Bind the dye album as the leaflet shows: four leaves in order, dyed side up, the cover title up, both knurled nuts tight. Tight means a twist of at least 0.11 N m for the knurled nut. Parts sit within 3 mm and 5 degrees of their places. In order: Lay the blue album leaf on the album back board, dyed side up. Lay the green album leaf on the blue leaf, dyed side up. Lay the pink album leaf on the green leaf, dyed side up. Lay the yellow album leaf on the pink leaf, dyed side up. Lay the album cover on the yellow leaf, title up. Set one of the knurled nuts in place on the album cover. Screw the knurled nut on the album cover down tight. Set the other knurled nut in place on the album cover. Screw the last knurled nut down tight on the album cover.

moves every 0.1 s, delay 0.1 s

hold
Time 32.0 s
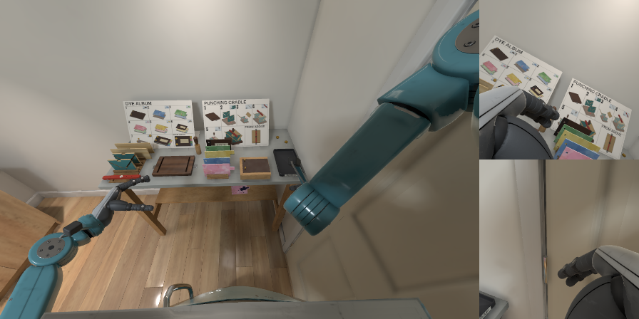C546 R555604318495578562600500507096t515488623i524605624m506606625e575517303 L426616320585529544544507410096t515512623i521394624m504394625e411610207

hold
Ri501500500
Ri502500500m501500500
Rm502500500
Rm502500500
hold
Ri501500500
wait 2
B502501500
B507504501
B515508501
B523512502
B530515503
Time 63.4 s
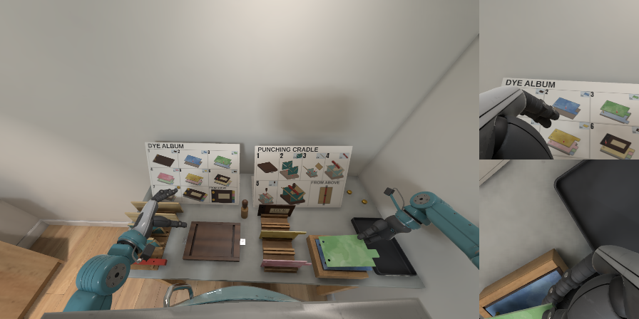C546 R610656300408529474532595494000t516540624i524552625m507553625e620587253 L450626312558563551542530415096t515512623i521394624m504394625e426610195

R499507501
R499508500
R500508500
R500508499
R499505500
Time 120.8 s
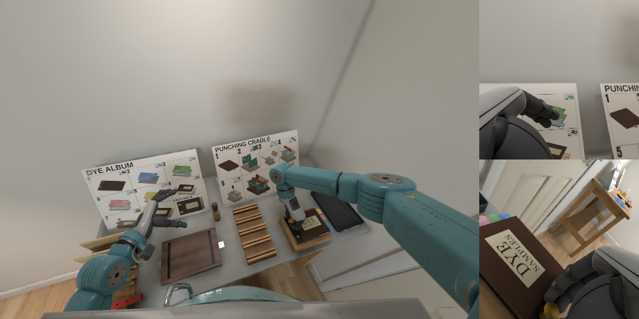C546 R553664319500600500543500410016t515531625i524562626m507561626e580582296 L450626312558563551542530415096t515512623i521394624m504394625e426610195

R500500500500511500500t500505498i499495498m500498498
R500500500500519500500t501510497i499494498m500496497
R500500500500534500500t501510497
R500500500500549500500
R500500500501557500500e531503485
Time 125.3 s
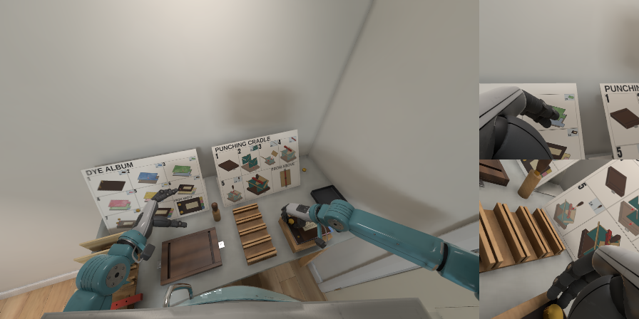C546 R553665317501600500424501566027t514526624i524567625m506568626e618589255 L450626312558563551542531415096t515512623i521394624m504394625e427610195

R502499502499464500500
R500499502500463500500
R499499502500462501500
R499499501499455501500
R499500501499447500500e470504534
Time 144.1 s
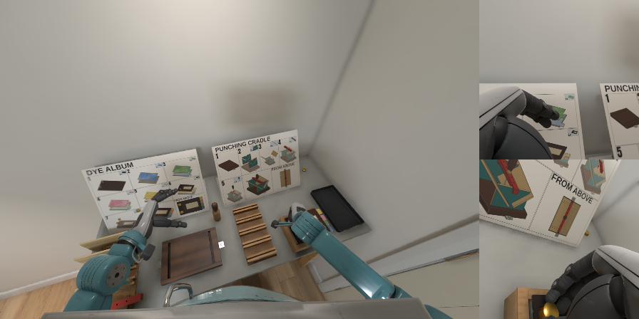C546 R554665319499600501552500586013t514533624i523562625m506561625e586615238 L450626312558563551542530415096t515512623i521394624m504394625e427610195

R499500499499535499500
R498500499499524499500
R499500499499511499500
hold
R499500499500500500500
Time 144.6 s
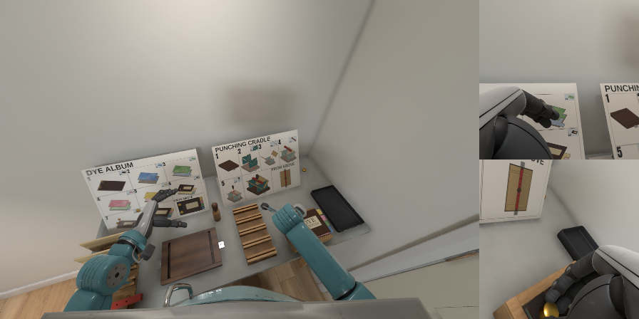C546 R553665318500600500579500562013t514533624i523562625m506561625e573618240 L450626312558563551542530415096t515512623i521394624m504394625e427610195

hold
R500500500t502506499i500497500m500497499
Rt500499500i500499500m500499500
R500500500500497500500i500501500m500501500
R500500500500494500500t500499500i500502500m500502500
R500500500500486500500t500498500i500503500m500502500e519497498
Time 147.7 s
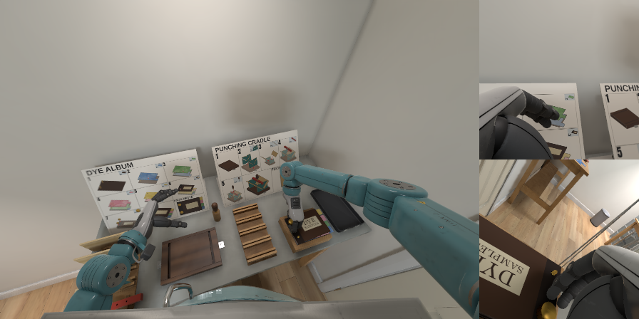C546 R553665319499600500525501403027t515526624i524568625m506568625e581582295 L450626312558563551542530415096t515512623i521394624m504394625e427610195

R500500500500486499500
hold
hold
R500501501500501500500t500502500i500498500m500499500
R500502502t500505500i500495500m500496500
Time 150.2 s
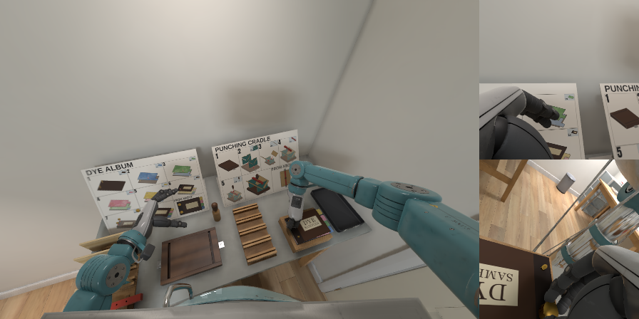C546 R554665319500600500468500405012t513534624i525561625m505560625e589584291 L450626312558563551542530415096t515512623i521394624m504394625e427610195

R500500500500525500500
R500500499500518500500
hold
Rt508518493
hold
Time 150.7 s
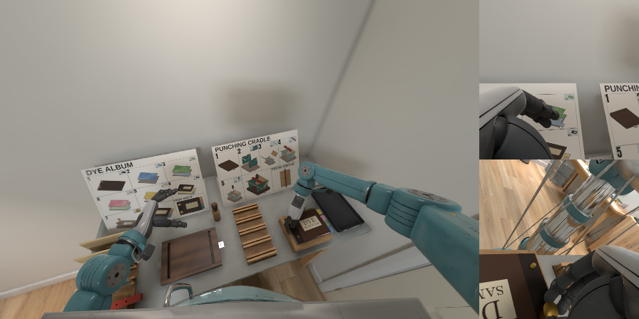C546 R553665319501600500443500418011t512535623i525561625m505560625e595584287 L450626312558563551542530415096t515512623i521394624m504394625e426610195

Rt507514495i498491497m500495497
R500500500500498500500t502505499i499497499m500498499
R500500500500496500500t500499500i500501500m500501500
R500500500500494500500t500499500i500502500m500502500
R500498500500493500500t500499500i500502500m500502500
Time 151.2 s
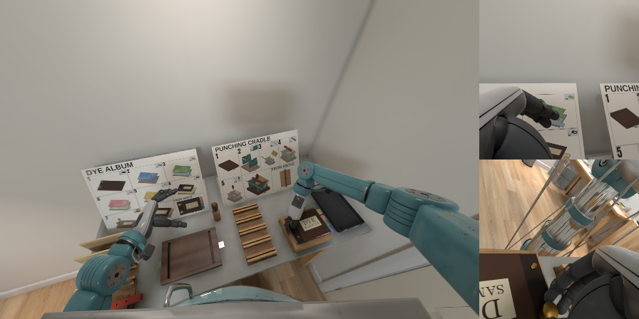C546 R553665319500600500447500415015t512532624i525563625m505561625e593584288 L450626312558563551542530415096t515512623i521394624m504394625e427610195

R501487501500499500500t500498500i500502500m500502500
R503475503501509500500t501494500i500505500m500506500
R510466508501523500500t502490500i499508500m500509500
R516462513500533500500i499507500m501508501e536480486
R520461517499539501500t502494501m501505501e536478483
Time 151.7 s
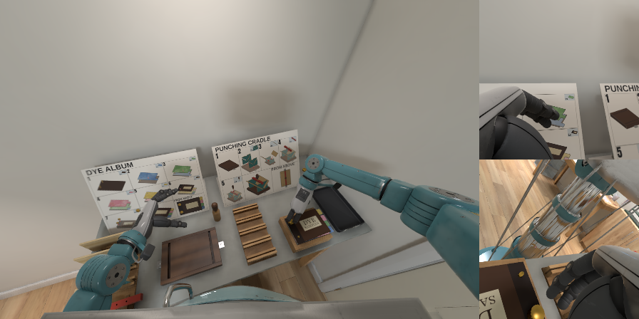C546 R557651322501600501427501432031t513524624i524570625m505570625e605578285 L450626312558563551542530415096t515512623i521394624m504394625e426610195

R521463519500541501500
R523468520500542501500
R525473521500543500500t501500500
R527479523500545500500
R529485525500546501500
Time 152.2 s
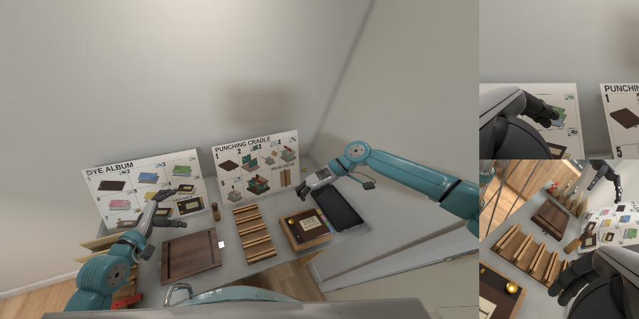C546 R568636332501600500400501496036t515521625i524572625m506572625e618571275 L450626312558563551542530415096t515512623i521394624m504394625e426610195

R529489525500546501500e517485482
R529492525500546500500
R529493525500545500500
R528495524500545500500
R527497523501544500500
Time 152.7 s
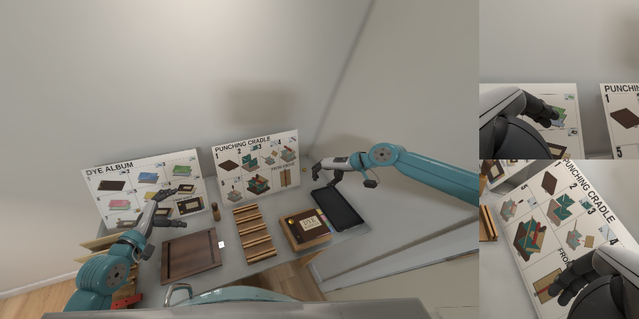C546 R585630347500600499437501578035t515522624i524572625m506572625e627563266 L450626312558563551542530415096t515512623i521394624m504394625e426610195

R525499522501542500500
R523501521500540500500
R522504520500539499500
R522506520500540499500
R520506518500538499500
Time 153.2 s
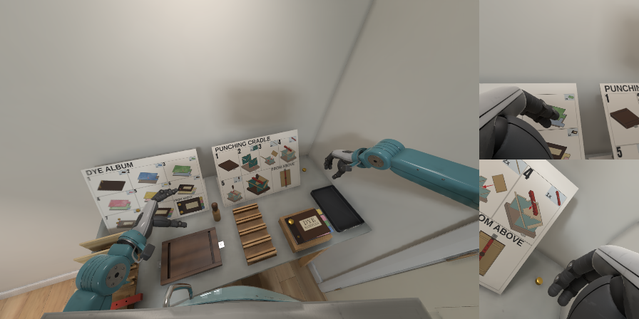C546 R597631357499600500499500600035t515522624i524572625m506572625e626564267 L450626312558563551542530415096t515512623i521394624m504394625e427610195

R512504511501524499500
R505502504
R501501500500502499500
hold
hold
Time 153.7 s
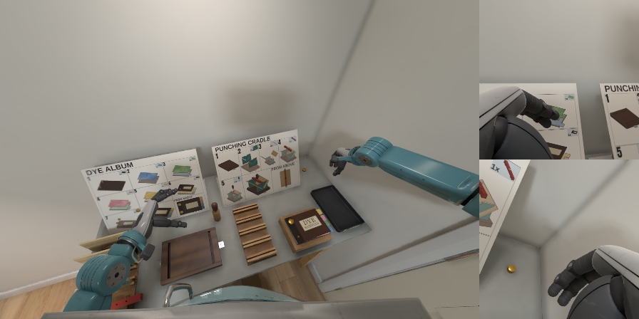C546 R601632361500600501528500596035t515522624i524572625m506572625e622567271 L450626312558563551542530415096t515512623i521394624m504394625e427610195

R500500500
R500500500e498505500
Re496514496
Re494521494
Re493523494
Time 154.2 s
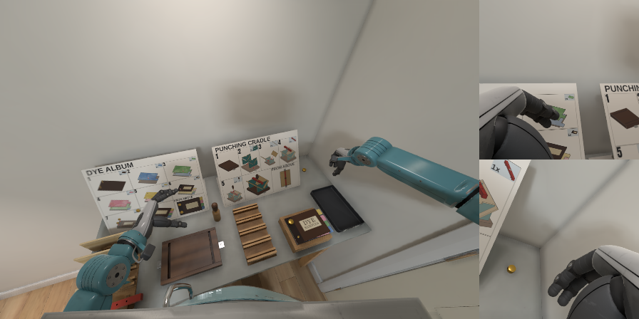C546 R601632361500600500528500596035t515522624i524572625m506572625e622570270 L450626312558563551542530415096t515512623i521394624m504394625e426610195

Re491524495
Re489524495
Re487525495
Re484526496
Re481526497
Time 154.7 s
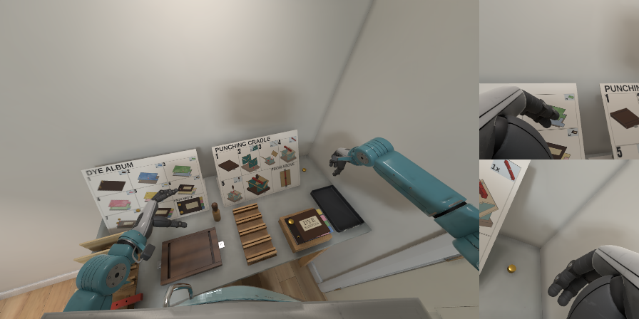C546 R601632361500600500528500596035t515522624i524572625m506572625e616583267 L450626312558563551542530415096t515512623i521394624m504394625e426610195

Re479526498
Re476526499
Re473525501
Re470523502
Re468520504
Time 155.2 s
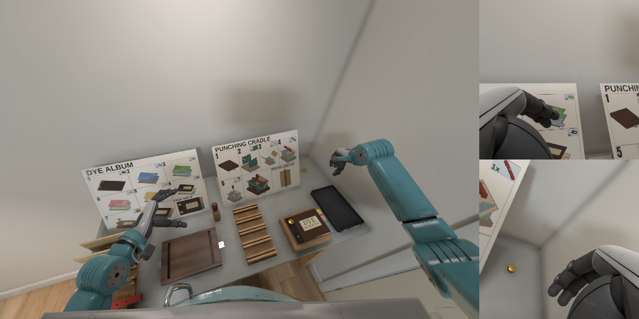C546 R601632361499600500528500596035t515522624i524572625m506572625e605596266 L450626312558563551542530415096t515512623i521394624m504394625e427610195

Re467518505
Re466515507
Re470511507
hold
R500500500
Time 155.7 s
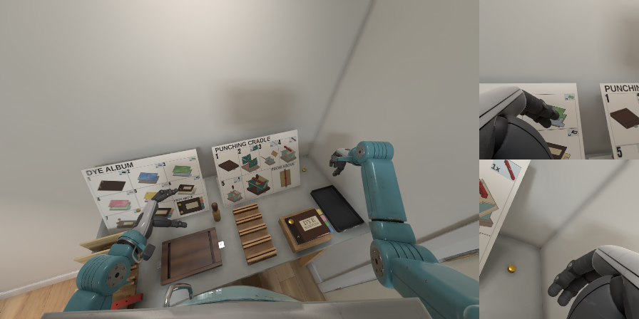C546 R601632361499600500528500596035t515522624i524572625m506572625e588605269 L450626312558563551542530415096t515512623i521394624m504394625e427610195

hold
hold
hold
B501495505
B502484517
B504470532
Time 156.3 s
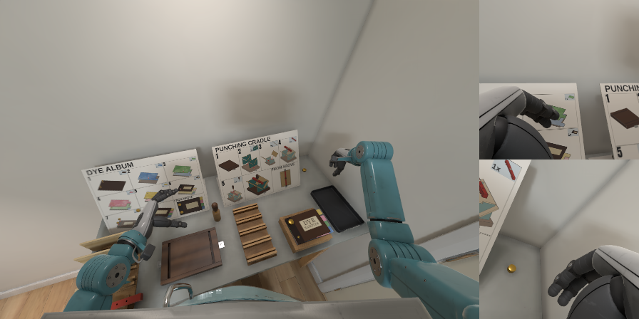C546 R601632361500600500528500596035t515522624i524572625m506572625e588606269 L451626312558563551542530415096t515512623i521394624m504394625e427610195

B506457546
B507448555
B508444558
B508446557
B507452552
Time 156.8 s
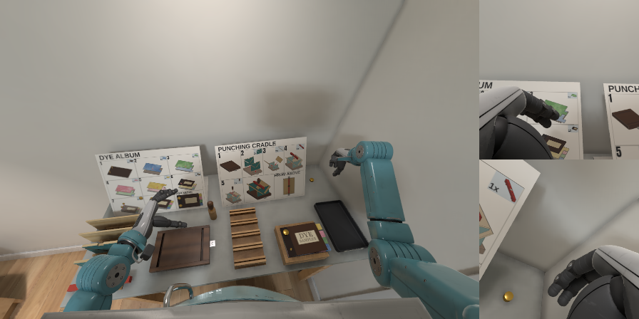C546 R601632361500600500528500596035t515522624i524572625m506572625e589606271 L450626312558563551542531415096t515512623i521394624m504394625e430610194

B505461542
B503474527
B502490512
hold
hold
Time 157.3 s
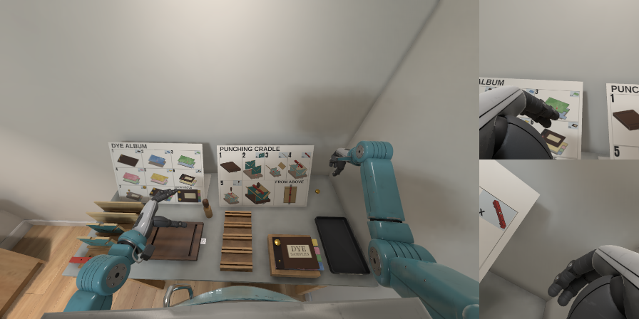C546 R600633361500600500528500596035t515522624i524572625m506572625e586605269 L450626312558563552542531415096t515512623i521394624m504394625e425610195

hold
hold
hold
hold
hold
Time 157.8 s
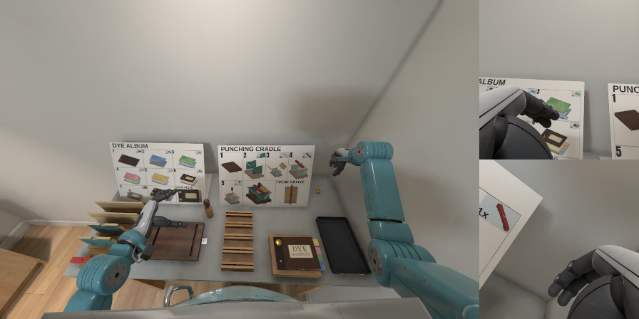C546 R601633361500600500528500596035t515522624i524572625m506572625e587606269 L450626312558563551542530415096t515512623i521394624m504394625e426610195

hold
hold
R501522500
R500545500
R500559499
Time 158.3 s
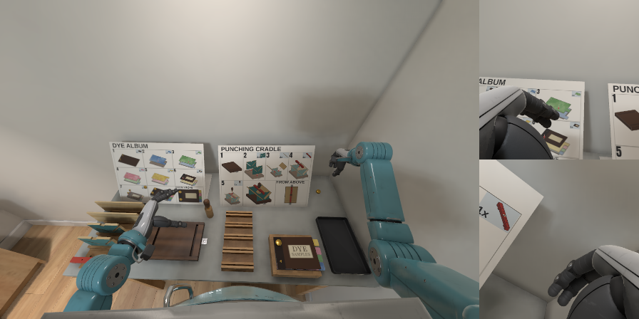C546 R601636361500600500528500596035t515522624i524572625m506572625e587606268 L450626312558563551542530415096t515512623i521394624m504394625e426610195

R501562499
R502557499
R501546500
R500526500
R500509500
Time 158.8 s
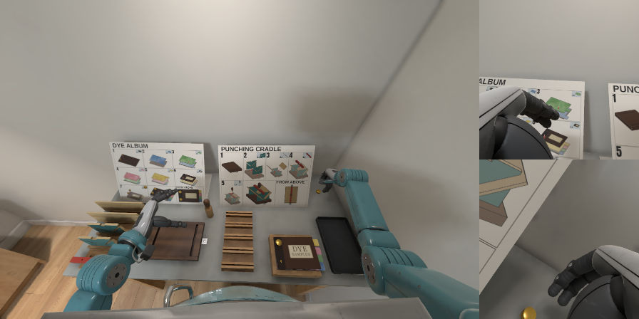C546 R602665361500600500528500596035t515522624i524572625m506572625e583608267 L450626312558563551542530415096t515512623i521394624m504394625e426610195

hold
hold
R501507504
R502513508
R502515509
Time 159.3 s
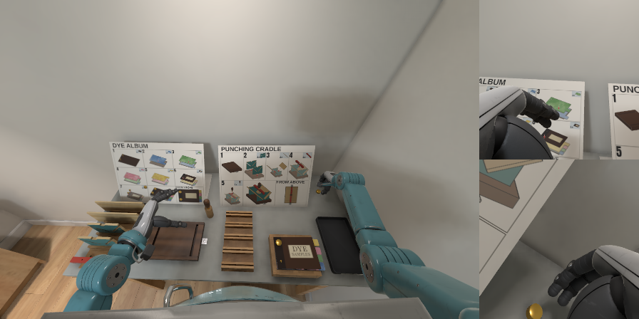C546 R602669361500600500528500596035t515522624i524572625m506572625e583608268 L450626312558563551542530415096t515512623i521394624m504394625e427610195

R502514507
R502514505
R501514503499500500500
R500514501
R500512500
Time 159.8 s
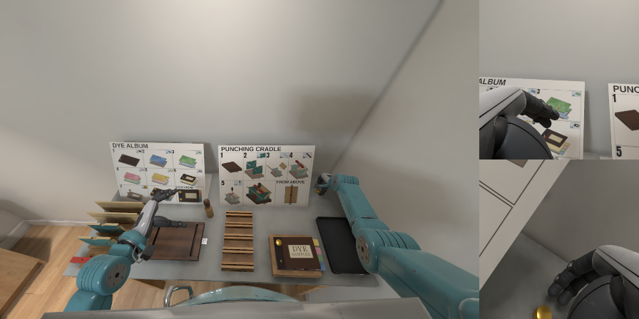C546 R603677364500600500528500596035t515522624i524572625m506572625e582603275 L450626312558563551542530415096t515512623i521394624m504394625e426610195

R500507500
hold
hold
R500500499500499500500t500503500i500497500m500497500
Rt500505500i500495500m500495500
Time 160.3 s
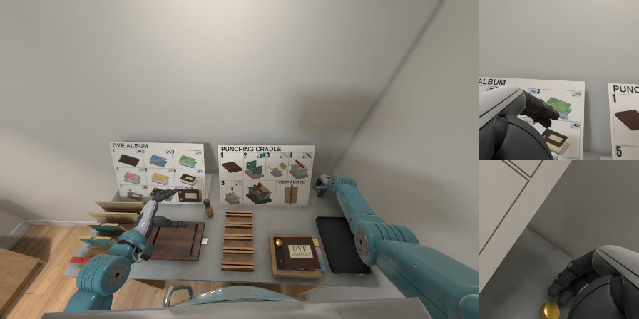C546 R603680365500600499528501596035t515522624i524572625m506572625e582602277 L450626312558563551542530415096t515512623i521394624m504394625e427610195

R500500500500499500500t500505500m500495500
R500500500500499500500t500505500i500495500m500495500
R500500500500499500500t500504500i500495500m500495500
R500500500500499500500t500504500i500495500m500495500
R500500500500499500500t500504500i500495500m500495500
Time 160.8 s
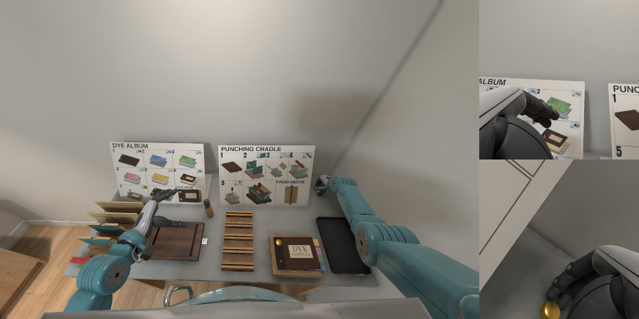C546 R603680364500600499526501597022t515528624i524565625m506565625e582602277 L450626312558563551542530415096t515512623i521394624m504394625e426610195

R500500500500499500500t500504500i500495500m500495500
R500500500500498500500t500502500i500495500m500494500
R500499500t500502499i499499499m500499499
R501490500t500508498i499498499m500498498
R500479499500499500500t501513496i499497498m500496497
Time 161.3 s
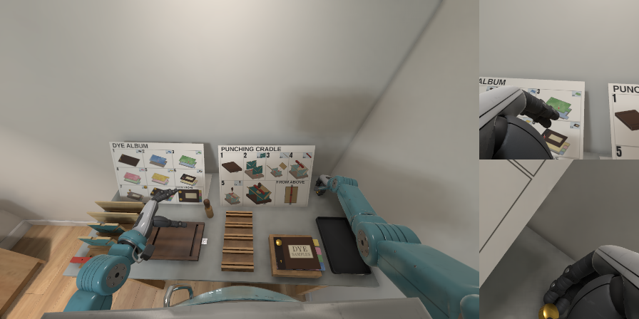C546 R603679364500600499523501597015t515529625i524560626m506560626e582602277 L450626312558563551542530415096t515512623i521394624m504394625e426610195

R497471495500497500500t501513496i499495498
R492468489500494500500m500494498
R485466482500491500500i499494499
R480466474500488500500
R474470466500485500500m499493497
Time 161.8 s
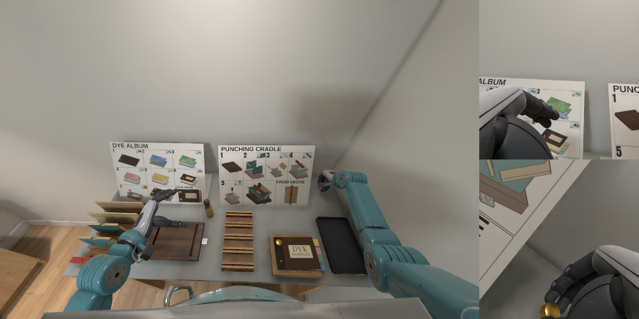C546 R599665360501600500515500599013t515532624i524560625m507561625e585608266 L450626312558563551542530415096t515512623i521394624m504394625e426610195

R471478462500483501500
R472492464499484501500
R477502470499486501500
R486505482499491501500
hold
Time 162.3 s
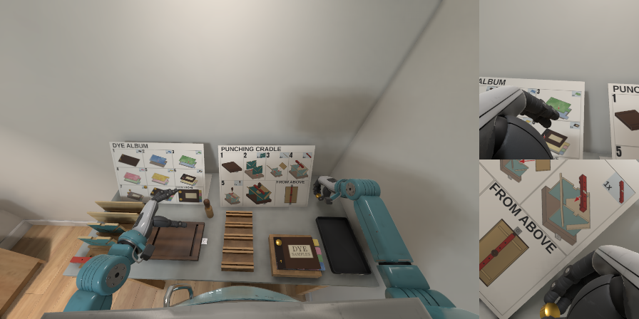C546 R586656342501600500488500599013t515532624i524560626m506560625e590613247 L450626312558563551542530415096t515512623i521394624m504394625e426610195

R499501499
hold
R500500500 B500501499
B499508491
B498522477
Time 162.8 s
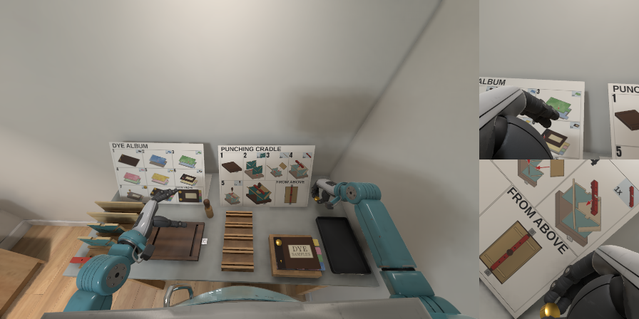C546 R584657340500600499485500599013t515532624i524560626m506560625e589613245 L450626312558563551542531415096t515512623i521394624m504394625e426610195

B498536463
B497547451
B497554444
B497556442
B497552445
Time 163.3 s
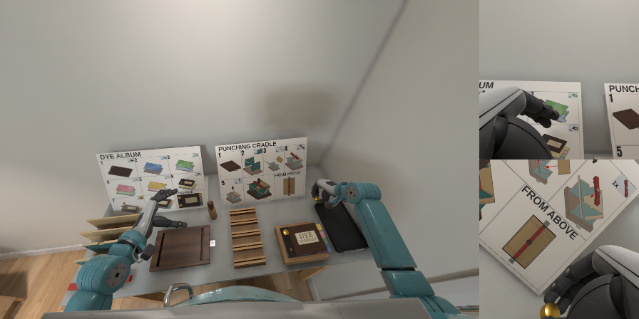C546 R585657340500600500485500599013t515532624i524560626m506560625e593613248 L450626312558563552542531415096t515512623i521394624m504394625e431610194

B498545452
B498533464
B499519479
hold
hold
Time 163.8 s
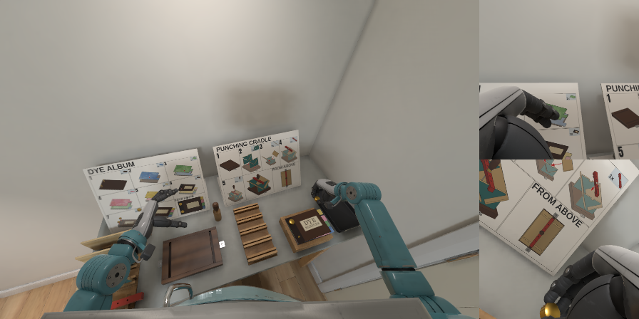C546 R585656340500600500485500599013t515532624i524560626m506560625e591613246 L451626312558563551542530415096t515512623i521394624m504394625e427610195

hold
hold
hold
hold
hold
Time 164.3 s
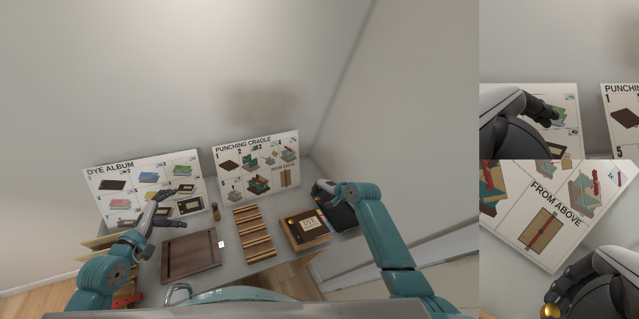C546 R585657340500600500485500599013t515532624i524560626m506560625e590613246 L450626312558563551542530415096t515512623i521394624m504394625e427610195

R491500488500484500500t500511497i499494498m500494498
R481500475500468500500
R476500467500461500500
R473500464500459501500
R469499459500457501500e519489491
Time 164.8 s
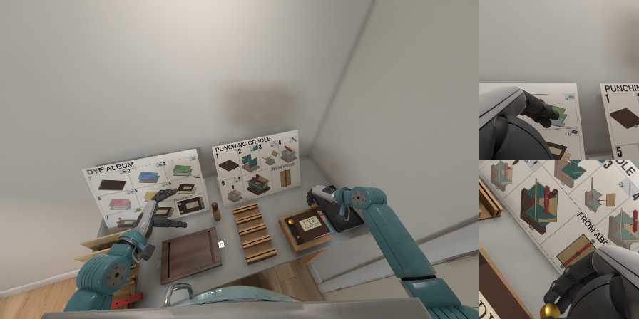C546 R577657330501600500444501583013t515532624i524559625m506560626e598610241 L450626312558563551542530415096t515512623i521394624m504394625e426610195

R467499456500456501500e515491494
R469499459499458501500e511492499
R474500464499461501500e508494505
R480500473499465501500
R485501480499467500500
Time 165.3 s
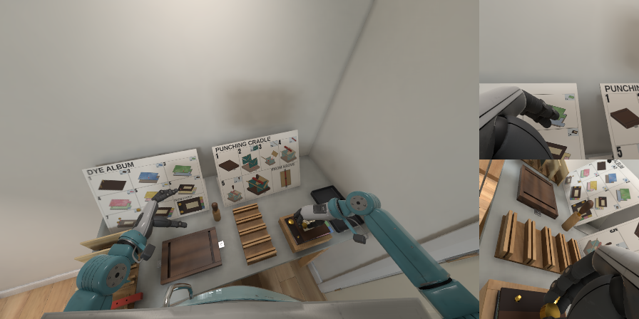C546 R561656309500600500402500517013t515532624i524559625m506560626e606604240 L450626312558563551542530415096t515512623i521394624m504394625e426610195

R490501487500462500500
R494502492500456500500
R497502497499452500500
R498502499499451500500
R499501500499452500500
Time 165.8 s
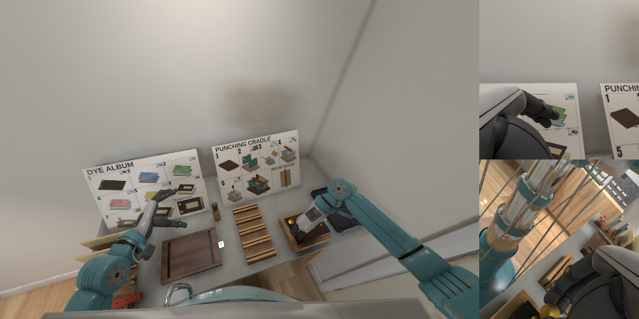C546 R558658304500600501419500441013t515532624i524559625m506560626e603602258 L450626312558563551542530415096t515512623i521394624m504394625e427610195

R499502500499454500500e487490537
R500502500500455500500e493482538
R500502501500455500500e496476537
R500502501500456500500e494475536
R500502500500456500500e492476532
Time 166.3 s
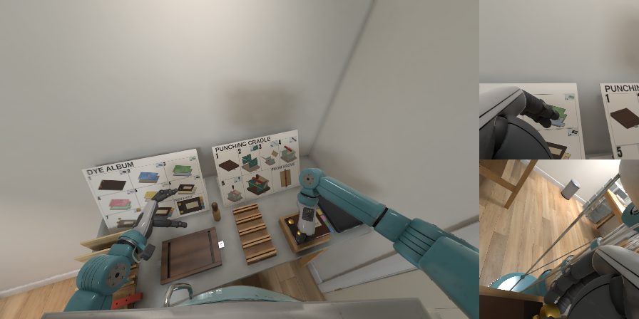C546 R558659305500600500490500400013t515532624i524559625m506560626e598592278 L450626312558563551542530415096t515512623i521394624m504394625e427610195

R500502499500456500500e490478528
R500502499500458500500e490480524
R501501499500474499500
R500500499499491499500
R500500500499499500500
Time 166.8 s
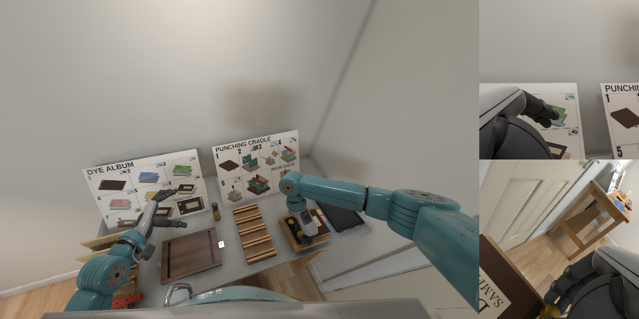C546 R558659305500600500545500411013t515532624i524559625m506560626e595585287 L450626312558563551542530415096t515512623i521394624m504394625e427610195

hold
hold
hold
Rt502511497
R501500499
hold
